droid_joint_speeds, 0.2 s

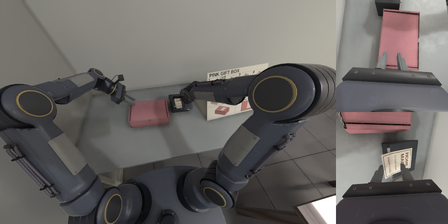R joints -36 20 -30 114 -30 26 -61, 497 -188 99, 47 -1 -88, 88 -2 47, 48. L joints -6 35 -8 79 22 68 -102, 540 111 133, 0 -59 -81, -100 4 -3, 28. Torso joints 436. Base. Camera 47 -13 623, 61 -11 -79, -18 -98 0

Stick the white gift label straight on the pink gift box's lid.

[-0.02, -0.06, 0.02, -0.04, 0.01, 0.11, -0.02, 0.87, 0.00, 0.00, 0.00, 0.00, 0.00, 0.00, 0.00, 0.75, 0.000, 0.000, 0.000, 0.00]
